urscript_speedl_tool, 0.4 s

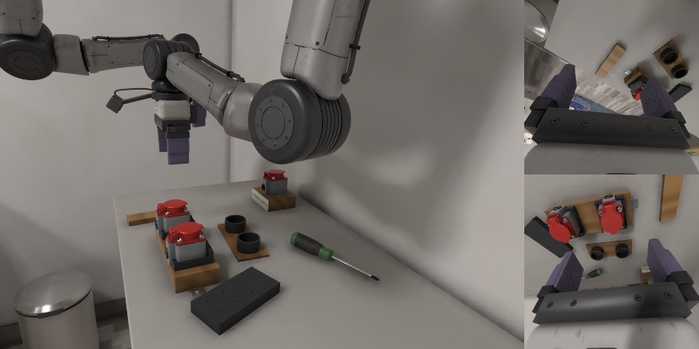R -173 160 642, 0 100 0, -43 0 90, 94. L -199 128 865, 0 100 0, 82 0 -58, 94. Base. Camera 372, 1 30 95, 100 -4 0

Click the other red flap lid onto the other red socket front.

speedl(in_tool([0.001, 0.001, -0.011, 0.00, 0.00, 0.00]), a=5) # right
rq_move(0) # right
speedl(in_tool([0.000, 0.000, 0.000, 0.00, 0.00, 0.00]), a=5) # left
rq_move(1) # left
set_base([0.000, 0.000, 0.000])
